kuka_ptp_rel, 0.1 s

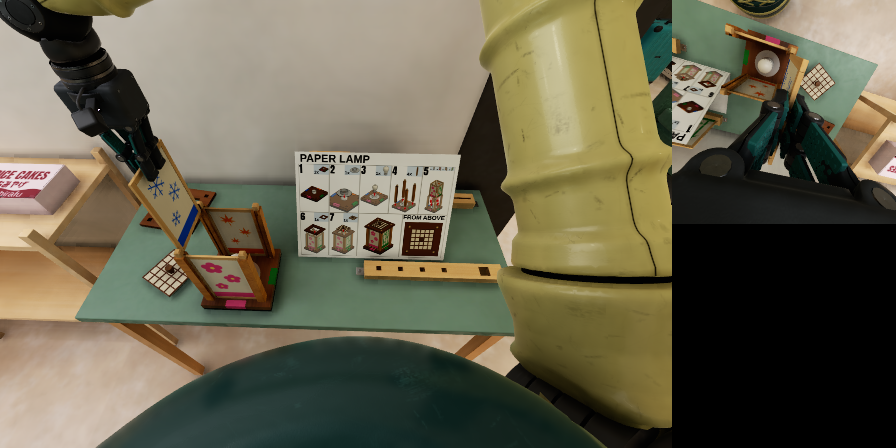R joints 128 9 72 102 -55 -74 -81, 583 188 413, 0 -1 -100, 29 96 -1, 4. Torso joints 664. Base. Head -15 52. Camera 123 -19 746, 60 -16 -78, -25 -97 0

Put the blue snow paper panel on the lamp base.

PTP_REL {A1 -0.89, A2 -0.04, A3 -0.34, A4 0.49, A5 -1.02, A6 0.68, A7 0.51}
GRIP(0.0)
